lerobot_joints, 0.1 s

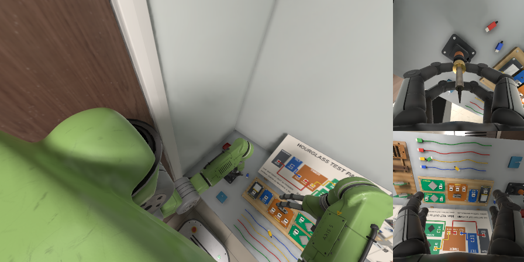R joints -1 -40 93 65 109 160 21, 416 -190 235, 0 0 -100, 0 100 0, 126, tips 18 -74 147, 18 74 147, -18 74 147, -18 -74 147. L joints -12 -17 53 66 134 129 -93, 459 115 87, 0 0 -100, 51 -86 0, 14, tips 18 16 130, 18 -14 131, -18 -6 127, -18 6 127. Torso joints 808. Base. Camera 90 51 838, 48 43 -77, 66 -75 0
{"right_j1.pos": -1.4, "right_j2.pos": -40.1, "right_j3.pos": 92.7, "right_j4.pos": 64.5, "right_j5.pos": 109.1, "right_j6.pos": 160.3, "right_j7.pos": 20.5, "right_grip.pos": 100, "right_thumb_x.pos": 18.4, "right_thumb_y.pos": -73.9, "right_thumb_z.pos": 146.7, "right_index_x.pos": 18.4, "right_index_y.pos": 73.7, "right_index_z.pos": 146.7, "right_middle_x.pos": -18.4, "right_middle_y.pos": 73.7, "right_middle_z.pos": 146.7, "right_ring_x.pos": -18.4, "right_ring_y.pos": -73.7, "right_ring_z.pos": 146.7, "left_j1.pos": -12.4, "left_j2.pos": -16.7, "left_j3.pos": 53.1, "left_j4.pos": 66.2, "left_j5.pos": 133.8, "left_j6.pos": 128.5, "left_j7.pos": -92.7, "left_grip.pos": 11, "left_thumb_x.pos": 18.5, "left_thumb_y.pos": 15.8, "left_thumb_z.pos": 130.3, "left_index_x.pos": 18.4, "left_index_y.pos": -14.5, "left_index_z.pos": 130.8, "left_middle_x.pos": -18.4, "left_middle_y.pos": -6.3, "left_middle_z.pos": 127.1, "left_ring_x.pos": -18.4, "left_ring_y.pos": 6.3, "left_ring_z.pos": 127.0, "t1.pos": 807.8, "forward.pos": 0.0, "left.pos": 0.0, "turn_left.pos": 0.0}

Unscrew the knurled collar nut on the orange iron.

{"right_j1.pos": -1.4, "right_j2.pos": -40.0, "right_j3.pos": 92.6, "right_j4.pos": 64.4, "right_j5.pos": 109.1, "right_j6.pos": 160.3, "right_j7.pos": 20.5, "right_grip.pos": 100, "right_thumb_x.pos": 18.4, "right_thumb_y.pos": -73.8, "right_thumb_z.pos": 146.7, "right_index_x.pos": 18.4, "right_index_y.pos": 73.6, "right_index_z.pos": 146.7, "right_middle_x.pos": -18.4, "right_middle_y.pos": 73.6, "right_middle_z.pos": 146.7, "right_ring_x.pos": -18.4, "right_ring_y.pos": -73.6, "right_ring_z.pos": 146.7, "left_j1.pos": -13.2, "left_j2.pos": -12.6, "left_j3.pos": 48.1, "left_j4.pos": 68.2, "left_j5.pos": 132.5, "left_j6.pos": 130.5, "left_j7.pos": -63.3, "left_grip.pos": 0, "left_thumb_x.pos": 18.5, "left_thumb_y.pos": 8.5, "left_thumb_z.pos": 126.2, "left_index_x.pos": 18.4, "left_index_y.pos": -0.4, "left_index_z.pos": 123.9, "left_middle_x.pos": -18.4, "left_middle_y.pos": -1.9, "left_middle_z.pos": 124.7, "left_ring_x.pos": -18.4, "left_ring_y.pos": 2.4, "left_ring_z.pos": 124.6, "t1.pos": 807.8, "forward.pos": 0.0, "left.pos": 0.0, "turn_left.pos": 0.0}
